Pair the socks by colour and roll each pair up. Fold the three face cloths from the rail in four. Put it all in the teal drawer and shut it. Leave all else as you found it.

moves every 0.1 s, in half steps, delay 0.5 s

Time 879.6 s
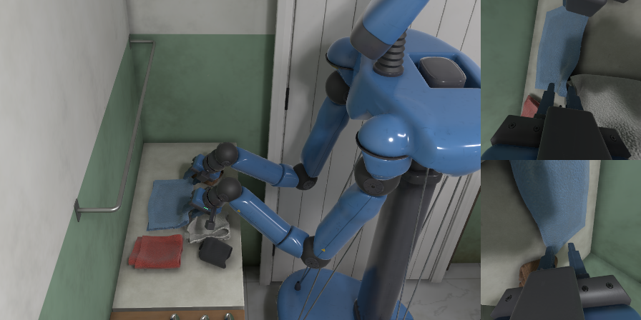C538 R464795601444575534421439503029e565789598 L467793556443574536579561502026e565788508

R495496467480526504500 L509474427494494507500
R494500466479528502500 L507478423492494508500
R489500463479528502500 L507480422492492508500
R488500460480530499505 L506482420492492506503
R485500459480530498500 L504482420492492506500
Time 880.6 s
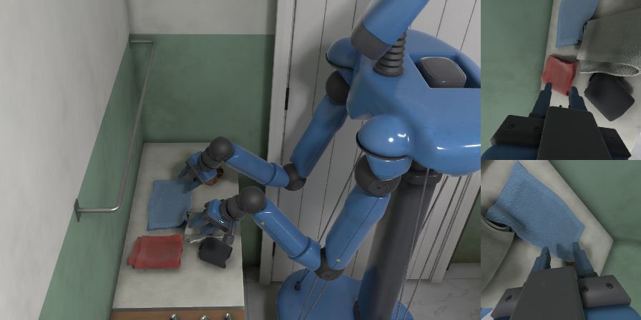C538 R462787585449582526443445561045e553784591 L475777520431569521571570502036e573791499

R481500458479530496500 L501490450495496504500
R482500457479528496505 L501494461497496503500
R482502457480528498500 L502496478
R483502459480526498500 L501498493498498501500
R484500466481524497500
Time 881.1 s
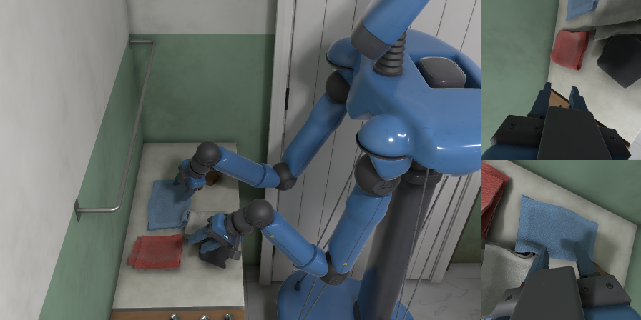C538 R457787573457588522462461584051e544779586 L476773500426566511566575502039e575791496

R485500469484522498503
R489500472487518499500
R491500478489514500500
R497500486493508499500
R498498496
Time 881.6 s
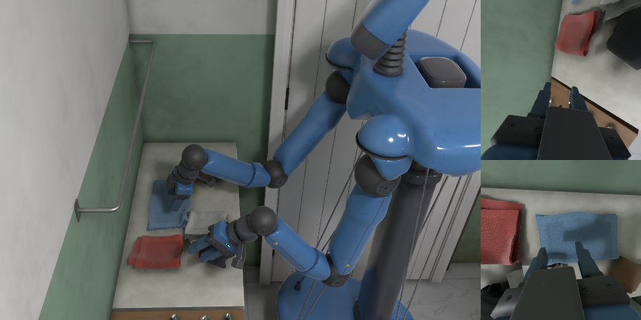C538 R452788561466593515486479597056e536772581 L476771491424564507564577502039e576791494

hold
hold
R501512502501498497500
R499524503
R497532503502496495500
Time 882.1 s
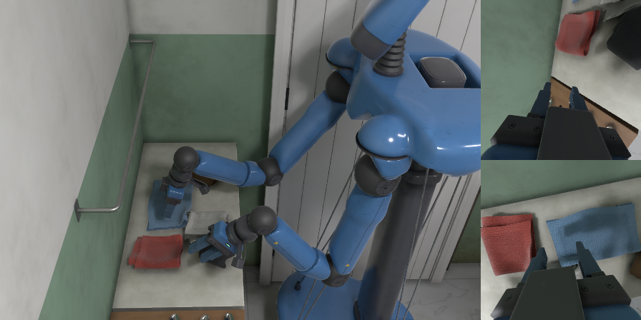C538 R449788555469595510501490600059e532768579 L476771491424564507564577502039e576791494

R497536503501496491500
R495540504501496491500
R496542506501496491500
R498542505501496491500
R497538503501496493500
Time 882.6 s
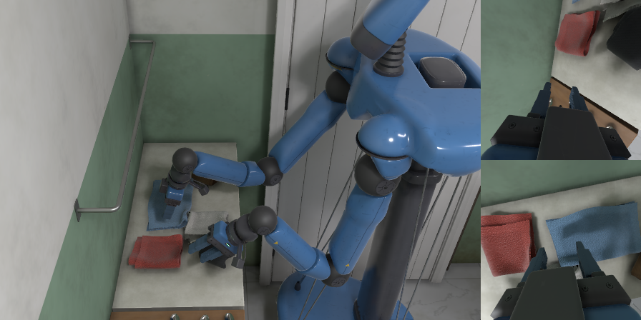C538 R449791555471595510500490600059e532768579 L476771491424564507564577502039e576791494

R497530503501496493500
R497522503500496496495
R500512504501498497500
R500504506504500498500
R499502507504500500495
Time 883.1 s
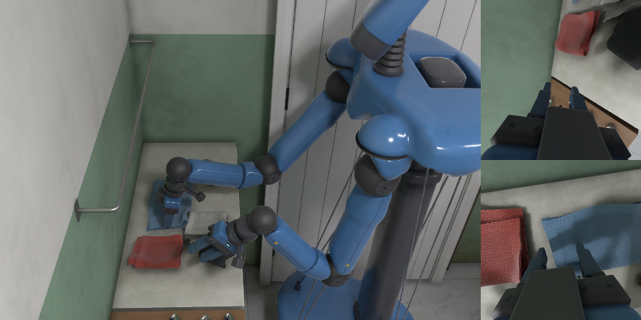C538 R448802556478597509496489599059e531768580 L476771491424564507564577502039e576791494

R499502509504500500500
R499502509504500500495
R500502511504500500500
R498502512507500501495
R498502512507500501500
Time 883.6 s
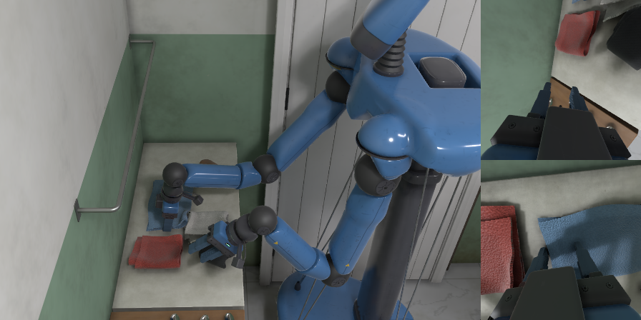C538 R447807557482598511493488599054e530767580 L476771491424564507564577502039e576791494

R498502510507500501495
R499502509509500501500
R499502509509502501495
R500502511
R499502509503500501495
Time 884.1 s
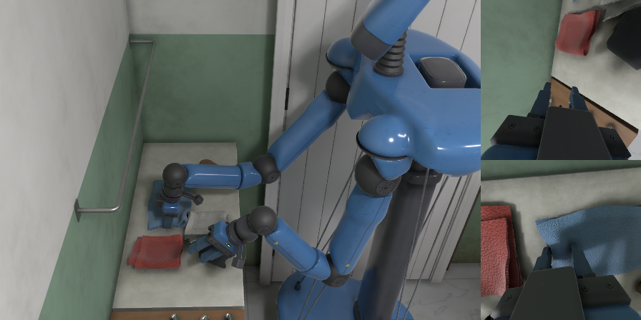C538 R447807559482597514492484598041e530767580 L476771491424564507564577502039e576791494

R499502509
R498500505500500500495
hold
R498500501500500500495
R500500500
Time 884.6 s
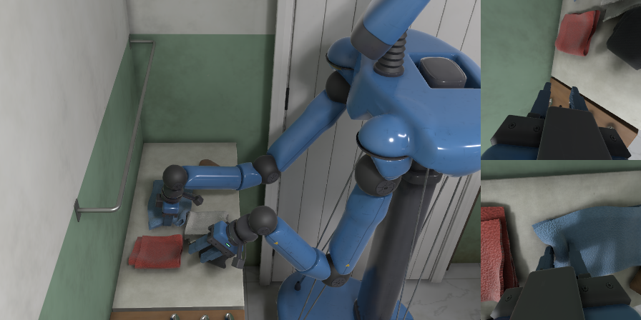C538 R447807561481596520493479597032e530767579 L476771491424564507564577502039e576791494

R500500500501500502495
R500500500
R500500500502500499495
hold
R502504499499500498497
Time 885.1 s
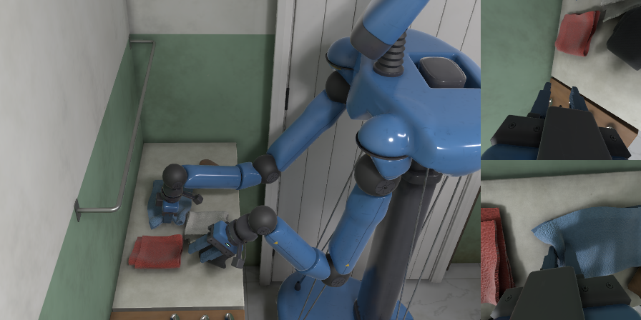C538 R447807562481596520493478597019e530767580 L476771491424564507564577502039e576791494

hold
R502504499500498500497
hold
hold
hold
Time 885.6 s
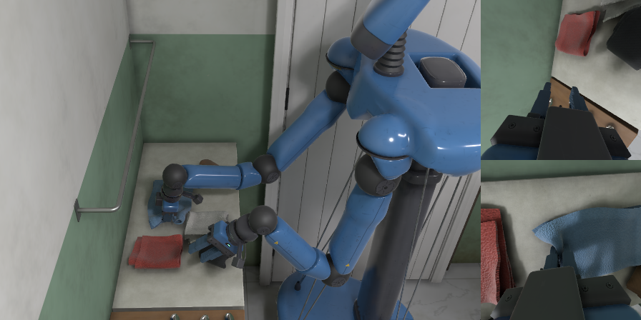C538 R447806562481596521493477597012e530766580 L476771491423564507564577502039e576791494

R502506499499500498497
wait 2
R500498500498500501500
R501490502494500500500
R502484504492500501500
R502476504492502501500
R502472504492502501500
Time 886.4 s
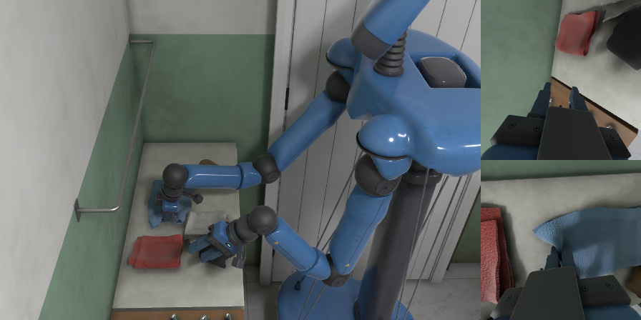C538 R447806562481596521493478597010e530767580 L476771491424564507564577502039e576791494

R502472504490500502500
R502474504490500502500
R502476504492502501500
R500480504494502500500
R502484504496500500500
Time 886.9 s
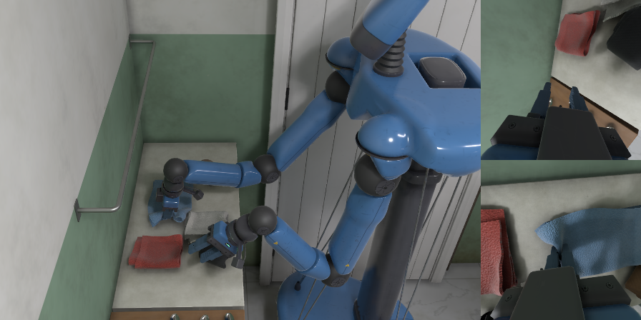C538 R447803563480597516493483598009e530767581 L476771491424564507564577502039e576791494

R501490502
R500496500498500501500
hold
hold
hold
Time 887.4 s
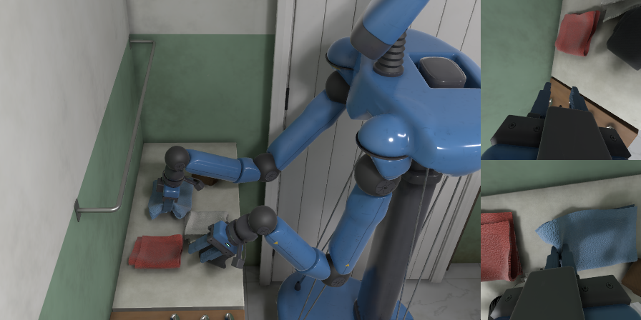C538 R447796564479597508495490599009e530768583 L476771491424564507564577502039e576791494

R501492508494500500500
R501486519486502502500
R500482526481502501500
R501480530478502500500
R502480532476502499500
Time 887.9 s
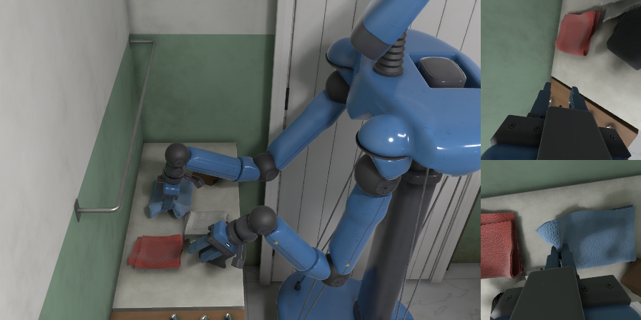C538 R447795564479597507494492600009e530768584 L476771491424564507564577502039e576791494

R502484532474502500500
R500488532476502499500
R501492534478502498497
R501494534478502498500
R502494536476502499500
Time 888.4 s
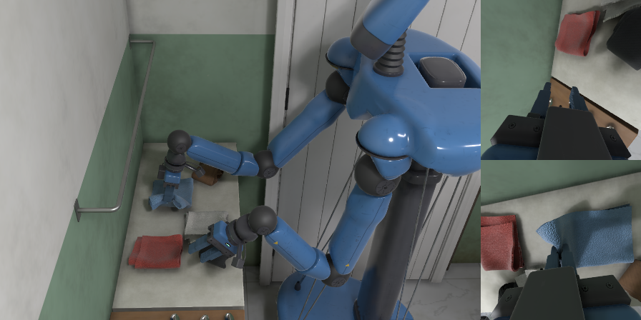C538 R447791570478597492496507600009e530769590 L476771491424564507564577502039e576791494

R502496536477500501500
R500498537477500501500
R499502535478500498500
R500508537477500497500
R500514537475498497500
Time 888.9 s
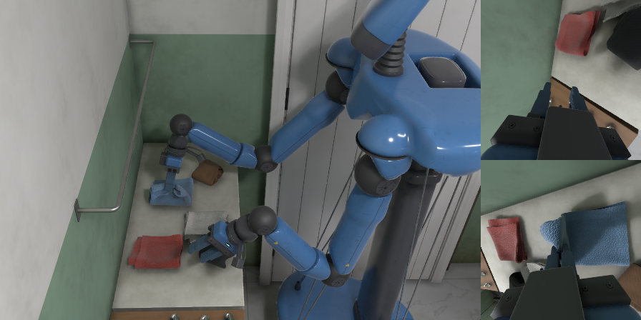C538 R448788579479593471498529596009e530771600 L476771491424564507564577502039e576791494

R500518537477498497500
R501520534480498498500
R501520530481498497500
R500522526484500498500
R499520524487500499500
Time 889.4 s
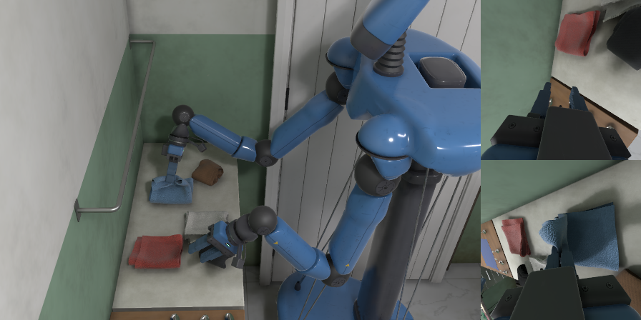C538 R448789589480585451498550587008e532772609 L476771491424564507564577502039e576791494

R502522521488498498500
R501520519490498498500
R501520519491500499500
R501518517491500499500
R501518513493500499500
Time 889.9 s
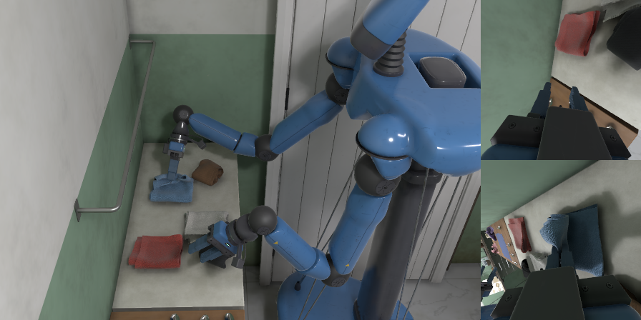C538 R448795598482575437499564577007e533772617 L476771491424564507564577502039e576791494

R499512509496500500500
R500506506
R501502502498500501500
hold
hold
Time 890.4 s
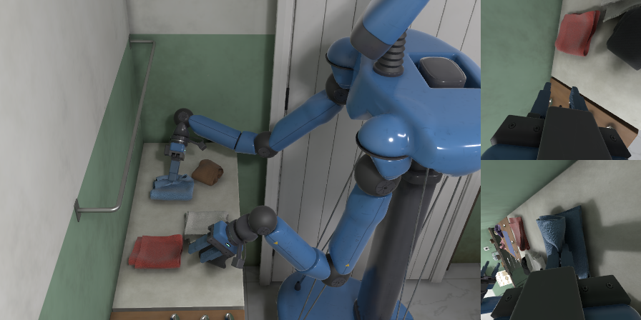C538 R448800603484569430499571570007e533771621 L476771491424564507564577502039e576791494

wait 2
R500498500499500498505
R502496499497500499509
R501496497496500500500
R499496498496500500514
R500496500
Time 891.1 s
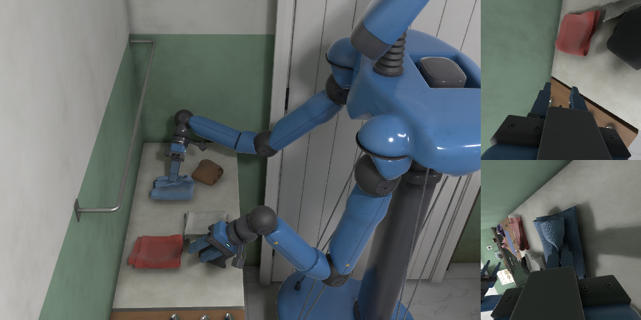C538 R448802604484568429498572569007e533771622 L476771491424564507564577502039e576791494

R500496500496500502519
R501496497496500500500
R501496497496500500500
hold
hold
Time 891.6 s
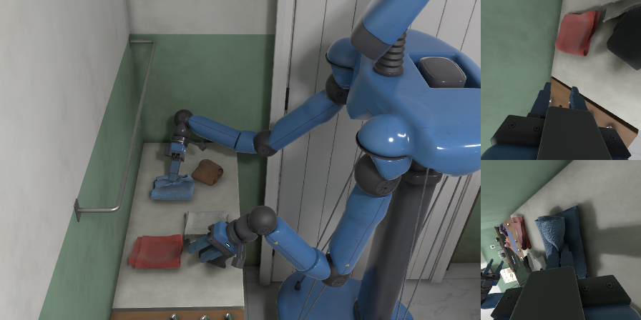C538 R448801603484566427499574567007e533771622 L476771491424564507564577502039e576791494

hold
hold
hold
hold
hold
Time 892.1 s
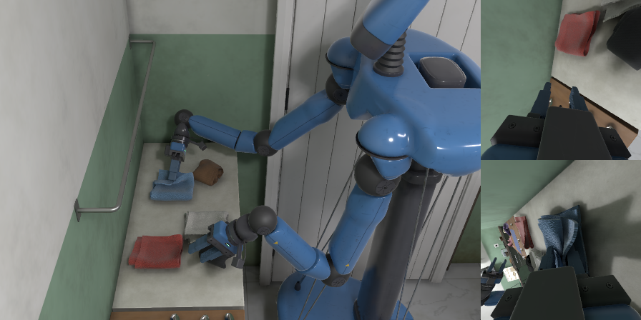C538 R448800603484564425499576565026e533771622 L476771491424564507564577502039e576791494

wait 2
R499498507502500499500
R499500513504500500500
R499500518507500501500
R497500519509500501500
R496500521509500501500
R498500522509500501500
R499496524511500500500
R498494527512502502500
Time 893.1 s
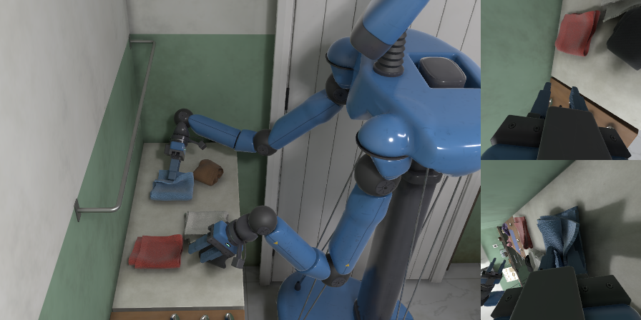C538 R448800605484565426499575566026e533770623 L476771491424564507564577502039e576791494

R497490525514504503500
R499486520515504505504
R502480514516504507500
R504474509518506508508
R504464505521506509500
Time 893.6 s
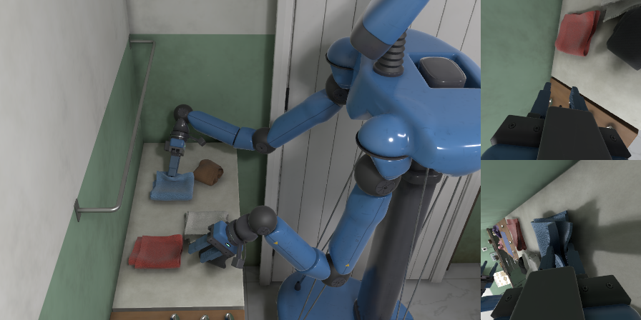C538 R447800610484571432498569573026e531769624 L476771491424564507564577502039e576791494

R505458502522506511509
R505456502521506513500
R506458504518506512500
R506462504515504511500
R505472502512504508500
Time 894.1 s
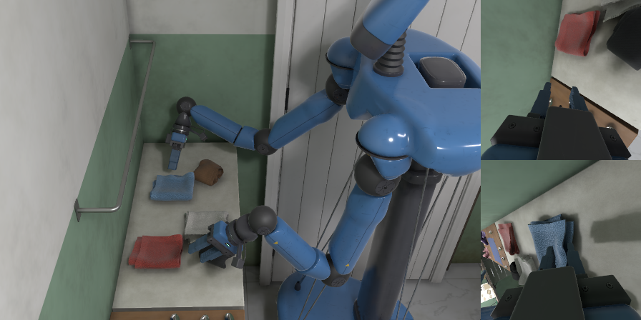C538 R447796616477580444499557582029e533771623 L476771491424564507564577502039e576791494

R502484499508502503500
R500494500503500501503
hold
hold
hold
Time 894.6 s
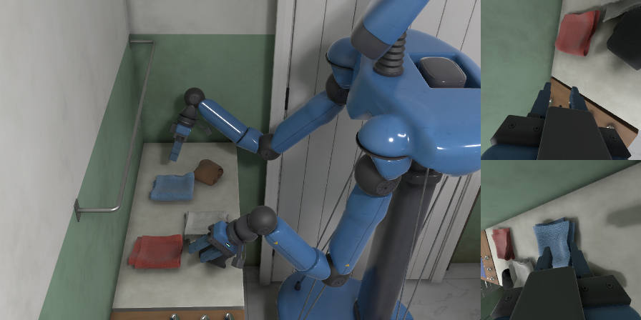C538 R448784617465585461498541591038e536774620 L476771491424564507564577502039e576791494

R500500500
hold
hold
R500496500 L500494500
R500484500e500484500 L500482500e500484500
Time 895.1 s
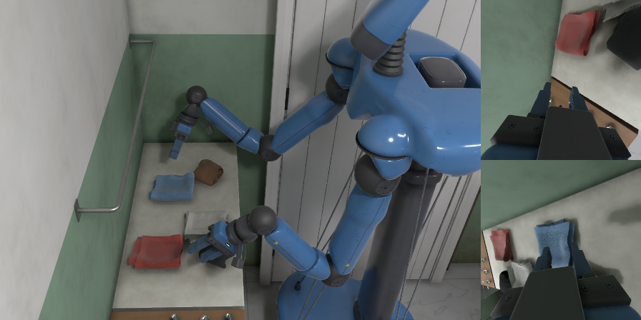C538 R449782617463586464498538593041e536774619 L476771491424564507564577502039e576791494

R500466500e502466499 L500468500e503466501
R502452499e500456500 L502454499e500456500
R502446499e496454502 L502446499e491456499
R500450500e498456501 L500450500e493458499
R500458500e500460500 L500458500e500460500
R500462500e502462499 L500462500e503460501
R500462500e502460499 L500462500e503460501
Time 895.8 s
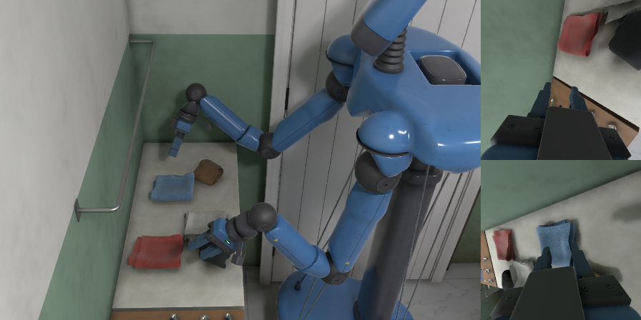C538 R448779617463586464498538592041e535770619 L476767491424564507564577502039e575788494

R500470500e506464498 L503470501e512462502
R502484499e506478498 L503484501e512474502
L500496500
R500500500
hold
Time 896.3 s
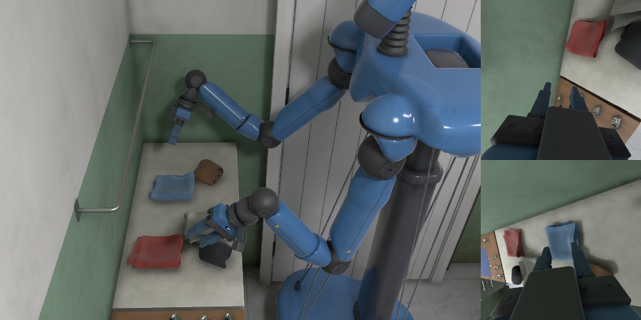C538 R448766617463586464498538592041e535758619 L476755491424564507564577502039e574776494

hold
B499500500
B492500500
B478500500
B465500500
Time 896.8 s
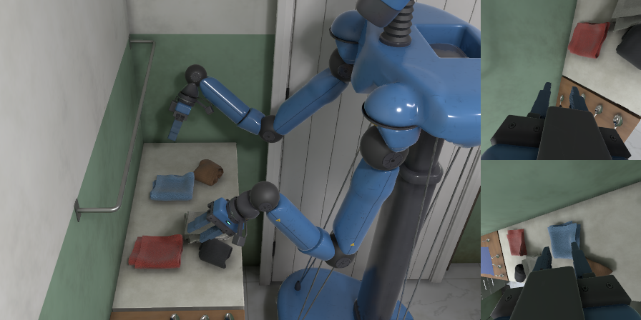C538 R449762617463586464498538592041e536753619 L476751491424564507564577502039e576771494

B461500500
B467500500
B483500500
hold
hold
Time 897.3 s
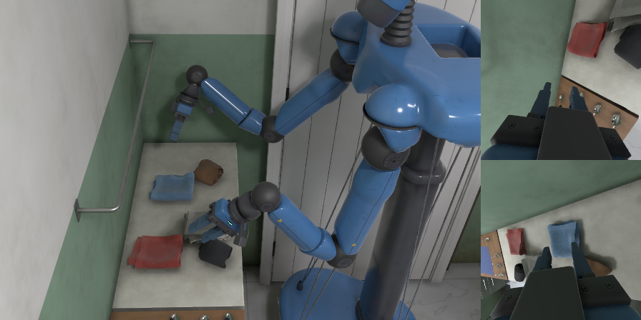C538 R451763617464586464498538593041e540753619 L479752491424565507565576502039e580771494

hold
hold
hold
hold
hold
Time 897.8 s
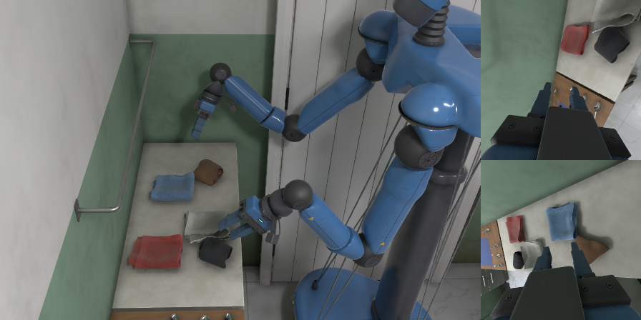C538 R468760617462585464498538592041e554753620 L496749492423563507564577502039e594771495

hold
hold
R514506492507492506500
R535508485516484513500
R544510480522480517500
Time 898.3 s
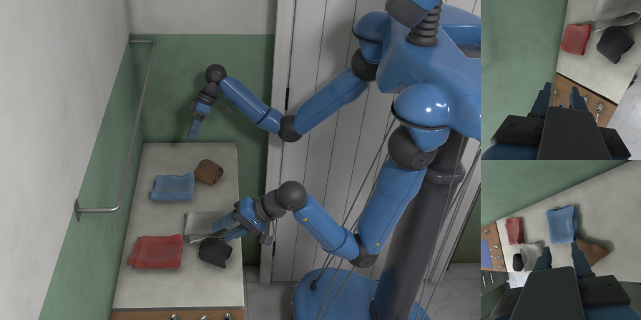C538 R466761617463586464498538592041e552753620 L494750492423564507564577502039e593771495

R543514478523480519500
R543516478523478519500
R543516478523478519500
R543516478522478517500
R543516478522478517500
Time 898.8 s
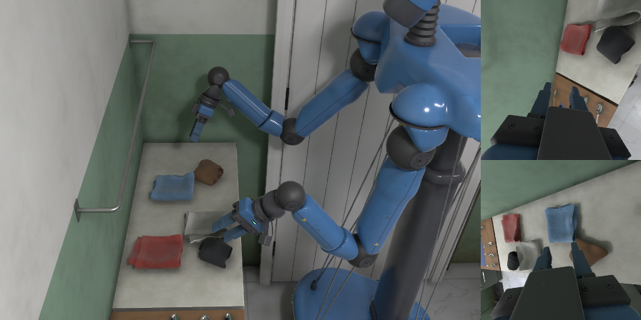C538 R468763616461586467491532594041e556756618 L493751492424564507564576502039e593771495

R545516477523478519500
R545518479523478519500
R544518480523476519500
R544520480522476517500
R543522478522478517500
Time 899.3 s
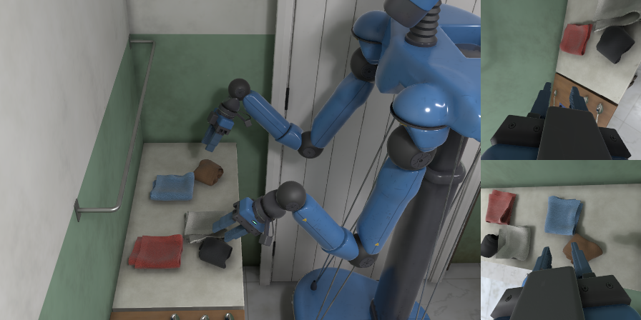C538 R480767610452585477468508594041e572765611 L493751492424564507564577502039e593771495

R544522480523478519500
R545522479520476518500
R546526481520476518500
R546530481520474518500
R548532480522474517500
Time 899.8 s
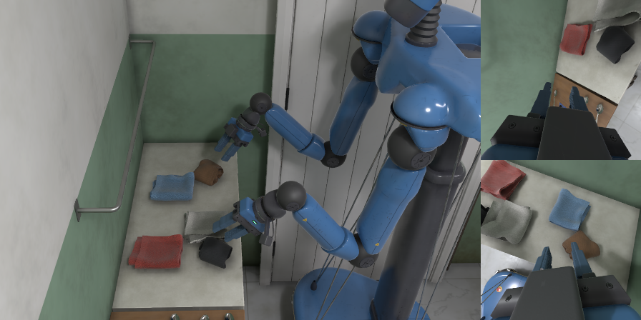C538 R493772604442580483449481584041e592771606 L493751491424564507564577502039e593771495

R548536480521474515500
R551540481519474516500
R551542481519474516500
R549544482519474516500
R545548484519476516500
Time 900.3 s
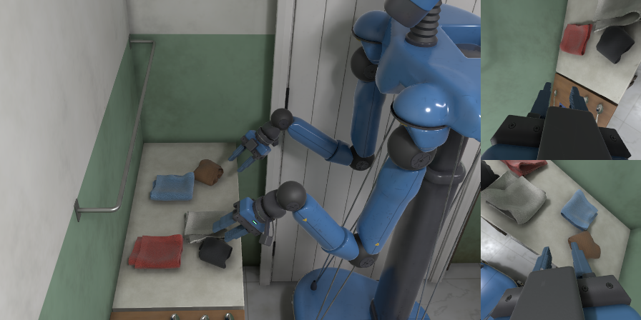C538 R505779598433572485438455564041e617771604 L493751491424564507564577502039e593771495

R543552484519476516500
R533554484518478517500
R521554487515480515500
R507554491512484512500
R495554493509488511500
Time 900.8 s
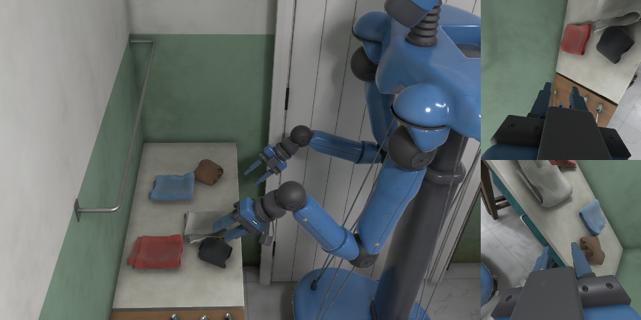C538 R519790593427565481433435537041e640765605 L493751491424564507564577502039e593771495

R487552495506490510500
R481552495506490510500
R479550496506490510500
R477548497504492509500
R477546497503494507500
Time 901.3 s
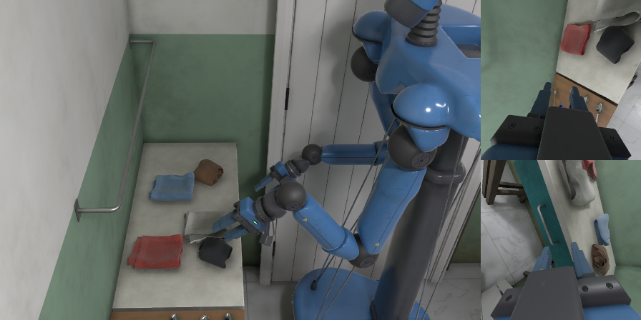C538 R526805589422558475438422513041e651760606 L493751492424564507564577502039e593771495

R477540497505494507500
R481534497505494507500
R487528499
R493514499501498502500
hold
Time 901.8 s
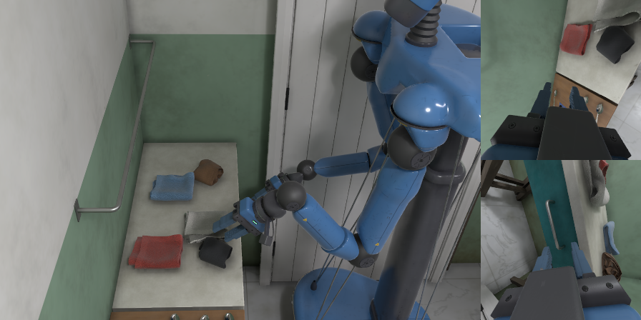C538 R521819588419551471446416504041e644764604 L493751492424564507564577502039e593771495

hold
hold
hold
R491504495500500500497
R482508488501500502495
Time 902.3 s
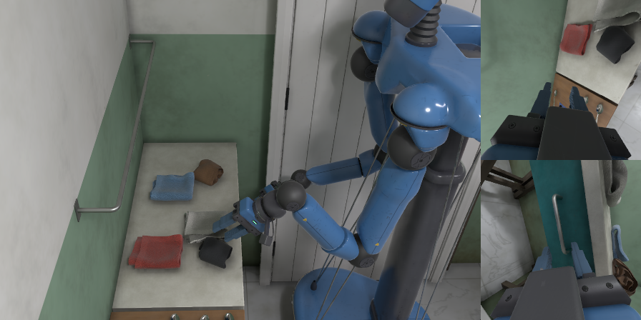C538 R516828587418548469450414499041e637767604 L493751492424564507564577502039e593771495

R473512483
R471514482499500503500
R468514481
R471514482501500502496
R474510485501500502500
R480508489
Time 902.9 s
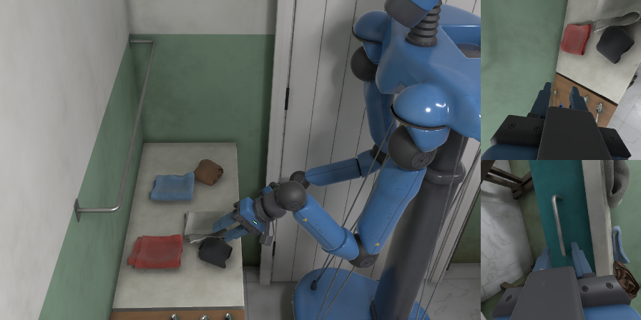C538 R514828586417547469450413499041e635767605 L493751491424564507564577502039e593771495

R489504494501500502500
hold
R502500499
R502500499500500500491
hold
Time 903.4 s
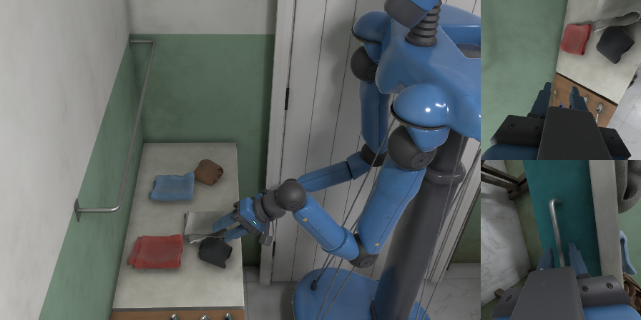C538 R506832581417546469452412499032e626770607 L493751492424564507564577502039e593771495

hold
hold
R500500500500500500491
hold
R500500500500500500494
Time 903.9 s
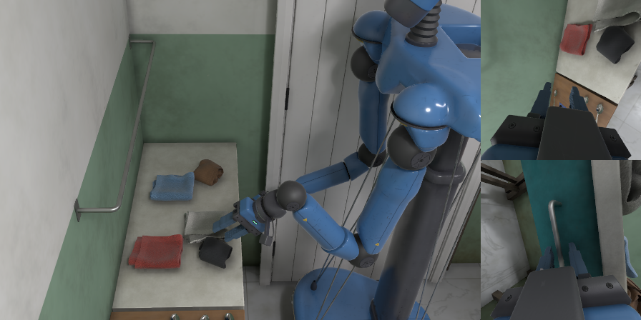C538 R505833580416545469453412499032e625770607 L493751492424564507564577502039e593771495

hold
R498496501498500501496
hold
hold
hold
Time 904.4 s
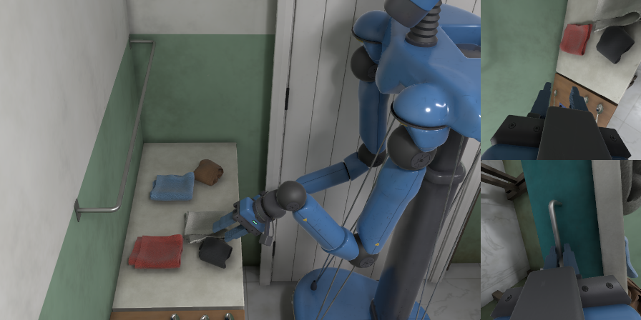C538 R505833580416545469453412499010e625770607 L493751492424564507564577502039e593771495

R504498500
R512498502499500498500
R518498501
R527498502498500496500
R535500501498500496500
R538500502500500494500
